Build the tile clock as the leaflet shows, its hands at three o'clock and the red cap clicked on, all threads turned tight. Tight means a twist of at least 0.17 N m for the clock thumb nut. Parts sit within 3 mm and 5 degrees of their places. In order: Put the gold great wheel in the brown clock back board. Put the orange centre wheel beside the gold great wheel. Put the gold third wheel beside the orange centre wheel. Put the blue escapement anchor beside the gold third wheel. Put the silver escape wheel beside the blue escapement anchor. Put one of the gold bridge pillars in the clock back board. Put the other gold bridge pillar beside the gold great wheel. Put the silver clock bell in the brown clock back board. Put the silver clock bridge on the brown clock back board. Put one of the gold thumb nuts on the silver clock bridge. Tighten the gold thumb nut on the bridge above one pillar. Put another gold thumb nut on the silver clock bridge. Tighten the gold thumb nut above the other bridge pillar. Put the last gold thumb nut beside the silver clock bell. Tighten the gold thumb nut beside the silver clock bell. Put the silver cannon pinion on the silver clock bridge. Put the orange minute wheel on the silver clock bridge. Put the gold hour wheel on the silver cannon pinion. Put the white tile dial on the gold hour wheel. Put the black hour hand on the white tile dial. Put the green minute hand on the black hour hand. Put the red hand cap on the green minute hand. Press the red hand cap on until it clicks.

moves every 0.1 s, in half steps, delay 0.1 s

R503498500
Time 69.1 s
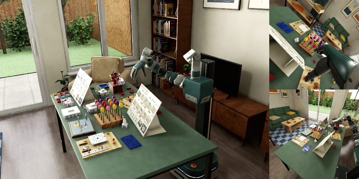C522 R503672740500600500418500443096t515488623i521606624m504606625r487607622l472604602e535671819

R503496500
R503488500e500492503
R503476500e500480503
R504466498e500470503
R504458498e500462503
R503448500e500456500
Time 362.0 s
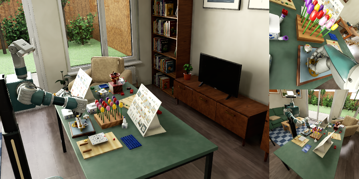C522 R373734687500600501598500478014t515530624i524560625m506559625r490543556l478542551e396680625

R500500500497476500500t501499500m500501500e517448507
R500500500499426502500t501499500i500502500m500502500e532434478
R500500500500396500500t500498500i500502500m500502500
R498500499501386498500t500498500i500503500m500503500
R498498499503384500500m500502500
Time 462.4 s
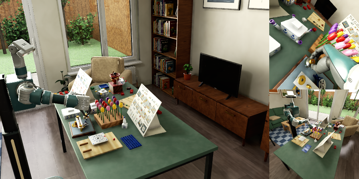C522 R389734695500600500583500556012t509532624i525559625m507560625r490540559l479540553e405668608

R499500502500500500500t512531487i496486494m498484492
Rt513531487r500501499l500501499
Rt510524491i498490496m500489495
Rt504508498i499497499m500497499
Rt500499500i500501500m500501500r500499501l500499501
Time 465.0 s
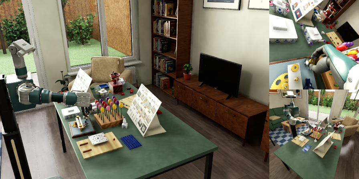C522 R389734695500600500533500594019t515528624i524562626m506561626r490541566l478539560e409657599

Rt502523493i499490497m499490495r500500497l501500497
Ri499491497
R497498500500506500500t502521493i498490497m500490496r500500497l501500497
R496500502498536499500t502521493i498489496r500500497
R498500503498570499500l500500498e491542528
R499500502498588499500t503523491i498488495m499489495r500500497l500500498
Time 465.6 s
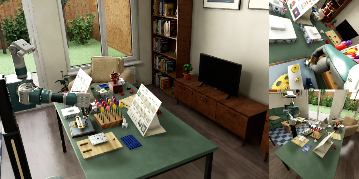C522 R389734695500600500542500591014t515531624i524561625m506559625r490540561l479539556e408660599

R499500502498586499500t505525490l500500498e484540555
R500500500500556500500t508527490i497488496m499487494r500501497l500501498
R501500498500524500500t510528489i497488496m499486493l500501498
Rt512528489
Rt513528488i497488495r499501499l500501499
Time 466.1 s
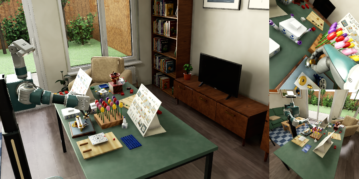C522 R389734695500600501584500554012t509532623i524559625m506560625r491541558l479540552e405668608

Rl500501499
R500498500
Rt510521492i498490496m500490495r500501499
R502498501t503507498i499496499m500496499r501500500
Rt500499500i500501500m500501500
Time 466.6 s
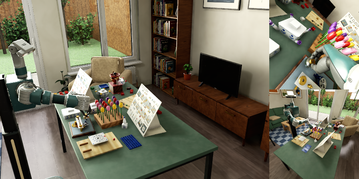C522 R389734695500600500584500554012t510533623i524560625m505559625r490542556l478541551e405668609

Rt500499500r500499500
R500498500t500499500i500502500m500502500
Rt500499500i500502500m500503500
Rt500498500i500504500m500504500l500500501
Rt500498499i500503500
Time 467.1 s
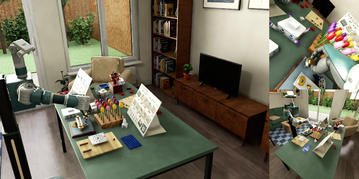C522 R389734695500600500584500554018t509529624i524562625m505561625r490541556l478541551e405668609

Rm500502500
Rt502499500m500502500r500500503l500500502
Rt504500501i500501500m501502500r500499503l501498505
Rt505500501r500499507
Ri499501500l500500503
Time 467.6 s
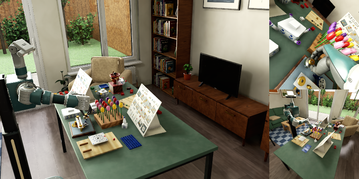C522 R389734695500600500584500554024t511527623i524565625m505566625r490541559l478540554e405668609

Rt502500501m501501501l500500502
Rr500500502l500500502
Rt501500500i500501500r500500502l501499502
R494500501
R493500500
hold
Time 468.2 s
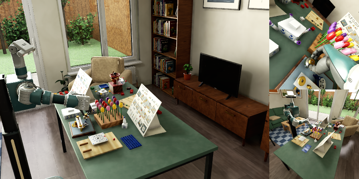C522 R389734695500600500584500554025t515527624i523567625m506567626r490540566l479539559e405668609

hold
hold
R497500500500464500500
R497500500500426500500e516462453
R498498499501408498500
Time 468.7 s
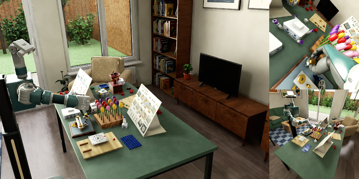C522 R389734695500600500574500567025t515527624i524567625m506567626r490540566l479539559e406667607

R497496500503412500500
R497496500503444500500
hold
R496500502500496500500
R497500500t500502500i500499500m500496499e500492503
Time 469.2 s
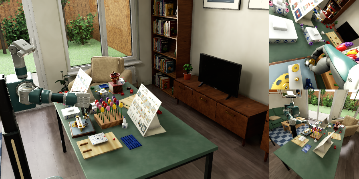C522 R389734695500600500534500594025t515527624i524567625m506567626r490540566l479539559e408658598

Rt500504500i500496500m500494499
Rm500495500
Rt500504500i500496500m500496500
Rt500499500i500496500m500501500
hold
Rt500501500i500501500m500498500
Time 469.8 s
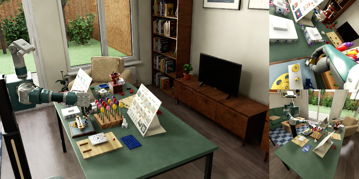C522 R389734695500600500533500594019t515529624i524562625m506563625r490540566l479539559e409657599

R497500500t501513497i499496499m500493498r500500499l500500499
Rt502519494i499493497m499490496r500500497l500500497
Rt501516496i499493498m499492497
R497500500500506500500t501517494i499492497m499491496r500500497l501501497
R497500500500536500500t502520493i498491497m500489495r500500497
R499500502497570500500r500500497l501501498e491544528
R499500502497588500500t502520493i498491497m500488495r500500497l500500498
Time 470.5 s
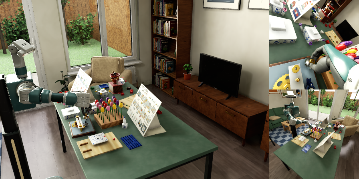C522 R389734695500600500542500591014t515532624i524561625m506562625r491540562l479540555e408660599

R499500502498586499500t504521492i499491497m499486494r500500497l500500498e483542556
R500500500500556497500t507524491i499491497m499484493l500500498
R501500498500524497500t510527489i498490496m499483492r499501498l500501498
Rt512528488m499482491
hold
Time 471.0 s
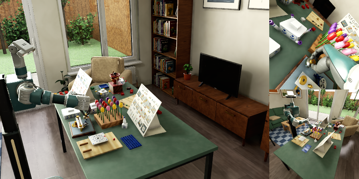C522 R388734695500600500584500554012t509533623i524558624m507562625r490540558l479540552e405668609

Rt513528488r500502499l500501499
R501498498
Rt510521492i498492497m498486494r500501500
Rt503507498i499497499m499495498r500499500
Rt499500500i500501500m501500500l500499501
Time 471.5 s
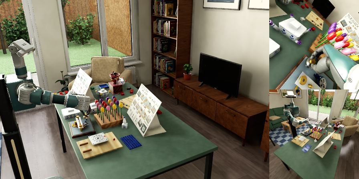C522 R388734695500600500584499554012t510533623i525558624m506562625r490542556l478542551e405668609

Rt500499500m501501500r500499500
Rt500499500i500502500m501502500
Rt501498500i500502500m500502500
Rt500496500i500504500m500504500
Rm500503500
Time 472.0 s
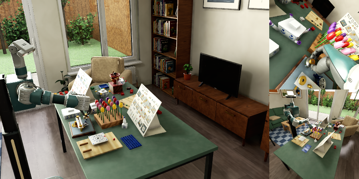C522 R389734695501600500584499554019t509530623i525562625m508565626r490541557l478541552e405668609

Ri499502500
Rt503499500r500500503l500500502
Rt504499501i499501501m499500500r500499504l501499505
Rt505500501i500502501r500499507
Rm499499500l500500502
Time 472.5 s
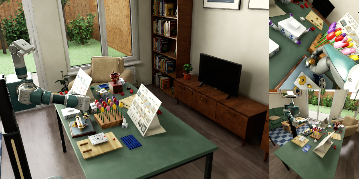C522 R389734695501600500584499554025t512526624i524565625m507568626r490540560l478540555e405668609

Rt502500500i500501500r500501503l500500502
Rr500500502
R497498500r500500502
R497488500l500500502
R499474502
R499450502
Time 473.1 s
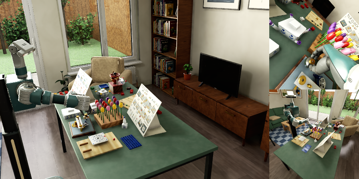C522 R389733695501600500584500554025t514527624i524567625m506567626r490540566l478540558e405668609

R497426500l501499501e511456498
R499404502e513442499
R499392502e512438496
R499386502e508438499
R497384500e507438497
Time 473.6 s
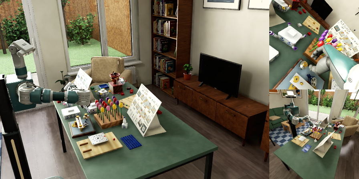C522 R389713695501600500584499554025t514526624i524567625m506567626r490540566l479539560e408657608

R496384502e503434502
R498388503
R498398503
R499414502
R497438500
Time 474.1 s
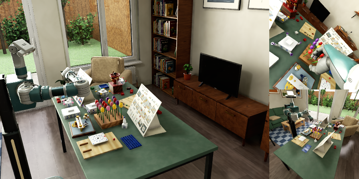C522 R389684695500600500584499554025t514526624i524567625m506567626r490540566l479539560e408641609

R497462500
R497482500
hold
hold
hold
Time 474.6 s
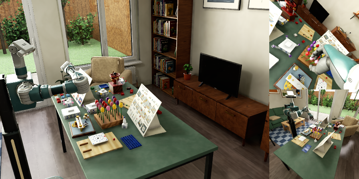C522 R389675695500600500584500554025t514526624i524567625m506567626r490540566l479539560e408636609

hold
hold
R496502502
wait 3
Rt501499501i500502501m500500499
Rt500491502i498512502m499492494
Rt500478502i497525502m499479476
Rt500468499i494531499m499478461
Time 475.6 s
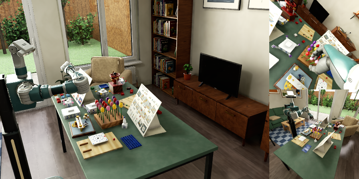C522 R389675695500600500584500554029t515524625i524571627m506564624r490540566l479539560e408636609

Rt501471497i495525496m502488460
Ri494514496m501497478
Rt500493498m500499492
Rm500500496
hold
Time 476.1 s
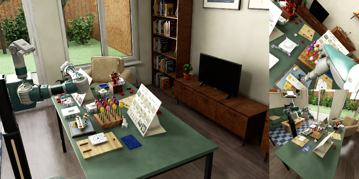C522 R389675695500600500584500554071t515489623i515606624m506543578r490540566l479539560e408636609

R497494500e501490496
R497480500e500476497
R497464500e501464498
R496454502e500458500
R496452502e500458500
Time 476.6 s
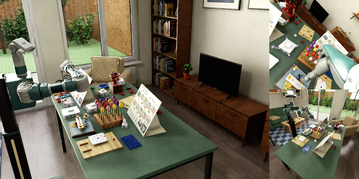C522 R389671695500600500584500554072t515488623i515606624m506543575r490540566l479539560e408632609

R497460500e501462498
R497476500e501474498
hold
hold
hold
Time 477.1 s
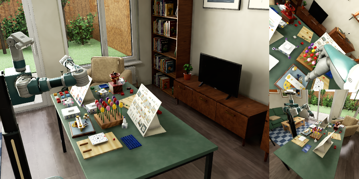C522 R389663695500600500584500554072t515488623i515606624m506543575r490540566l479539560e408624609

hold
hold
B501502500
B503507498
B506515496
B509523493
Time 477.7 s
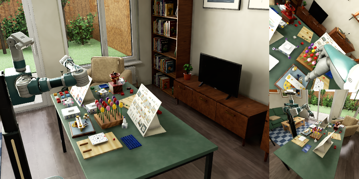C522 R389663695500600500584500554072t515488623i515606624m506543575r490540566l479539560e408624610

B512530491
B515536489
B518542487
B521548486
B523553484
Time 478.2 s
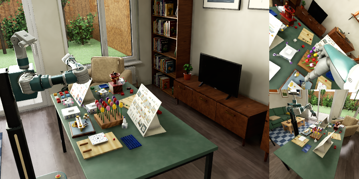C522 R390663710500600500586500551072t515488623i515606624m506543575r490540566l479539560e406624624

B524557483
B526561481
B528564481
B529566480
R499500502 B529567480
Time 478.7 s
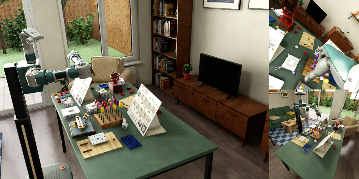C522 R394663736500600500589500545072t515488623i515606624m506543575r490540566l479539560e405624649

B529569479
B529569479
B529568479
B529566480
B528563480
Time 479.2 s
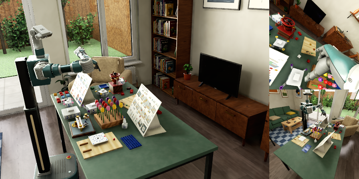C522 R401663767500600500592500538072t515488623i515606624m506543575r490540566l479539560e405624679

B526560481
B524556483
B522552485
B520547486
B517541487
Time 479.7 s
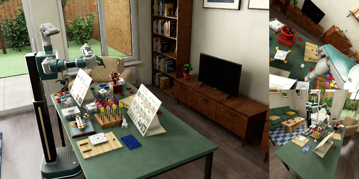C522 R409663793500600500595500532072t515488623i515606624m506543575r490540566l479539560e407624705

B514535489
B512528492
B509521494
B506513496
B502506498
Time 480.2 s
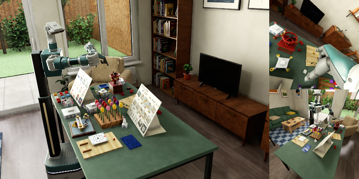C522 R414663808500600500596500529072t515488623i515606624m506543575r490540566l479539560e409624719

hold
hold
hold
hold
hold
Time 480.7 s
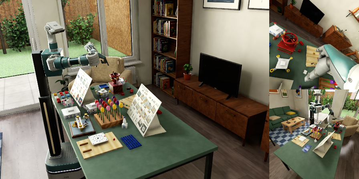C522 R414663808500600500596500529072t515488623i515606624m506543575r490540566l479539560e409624721

hold
hold
R497488500
R501478498t500507501i500497501
R517464485t500513501i500492502
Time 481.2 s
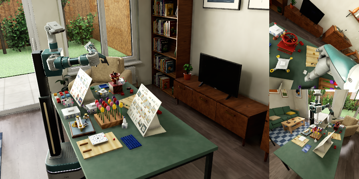C522 R415662808500600500596500529071t515488623i515606624m506543575r490540566l479539560e409623721

R535460471t500514500i500489502
R557472450500498500500t500512495i500488500
R573490437t500511488i500489494
R584500429500498500500t500511484i500489489
R584500429t501509487i501489483e480514427
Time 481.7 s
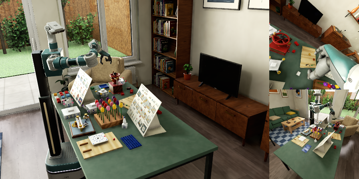C522 R428656797500600500596500530040t516510616i515587622m506543575r490540566l479539560e407622709

R581498429500496497500t501511493i501490488e478512434
R581498429t501511498i501490494e478510444
R582500428t501510500i501490499e480512452
R584504429500498500500t500501500i500499499e481514457
R580516431t500502498i501495497m500500498r500501498l500500498
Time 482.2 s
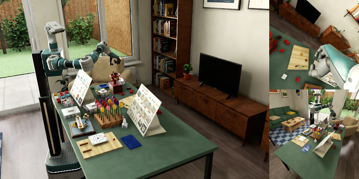C522 R450656777500600500595500532015t517526607i517570608m506543575r490540566l479539560e402626693

R573534437t500497500i501496500m500501500r500501500l500500499
R556562451t500501500i500496501
R534588468500498497500t501503501m500500501r500500501l500500501
R515604486t501506498i501495498m500500499r500500499l500500499
R502608497t500501500i500499500m500499500r500499500l500500501e495544494
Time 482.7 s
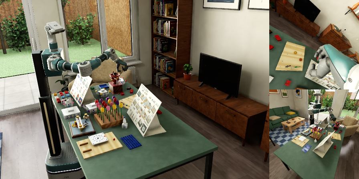C522 R466671764500600500594500534013t517527607i517566608m506544574r490541566l479539559e399633687

R496610502500500500500t500501499i501497499l500501500e495540497
R496610502t500499501i500502501m500500501r500500501l500500501
R496612502
R496610502i499502501
R496612502
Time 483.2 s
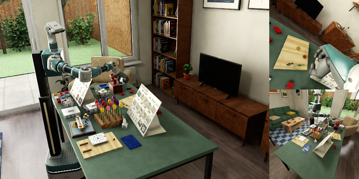C522 R466700764500600500594500534011t518528606i518565607m506543575r490540566l479539560e397645686

R496610502e495546511
R496610502e495542514
R496606502
R497598500
R497582500
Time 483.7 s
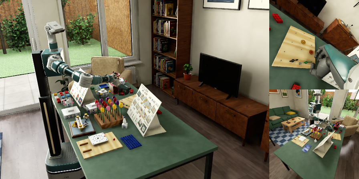C522 R466729764500600500594500534011t518528606i517566608m506543575r490540566l479539560e396658689

R497556500
R496532502
R497512500
R497504500
hold
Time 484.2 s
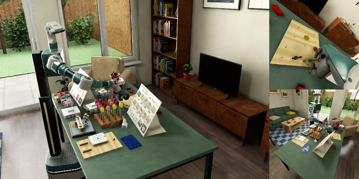C522 R466740764500600500594500534011t518528606i517566608m506543575r490540566l479539560e395665692

hold
hold
hold
R497496500
R498496499
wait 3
